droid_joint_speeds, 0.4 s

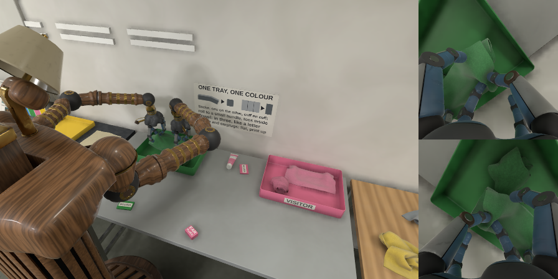R joints 29 83 -91 82 75 -82 -35, 825 -116 940, 17 -1 -99, 2 100 0, 5, tips 0 -6 177, 72 0 179, 2 19 176, -75 0 179. L joints 24 91 -100 79 84 -75 -34, 827 76 942, 16 0 -99, 1 100 0, 8, tips 0 9 178, 72 0 179, 1 -18 178, -89 0 182. Torso joints 320. Base. Camera -354 -724 1908, 76 27 -60, 33 -94 -1

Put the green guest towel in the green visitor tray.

[-0.04, -0.06, -0.02, -0.11, -0.08, 0.08, -0.05, 1.00, 0.000, 0.000, 0.000, 0.000, 0.000, 0.000, 0.000, 0.000, 0.000, 0.000, 0.000, 0.000, -0.04, -0.07, -0.03, -0.10, -0.09, 0.08, -0.03, 1.00, 0.000, 0.000, 0.000, 0.000, 0.000, 0.000, 0.000, 0.000, 0.000, 0.005, 0.000, -0.003, 0.000, 0.000, 0.000, 0.000]
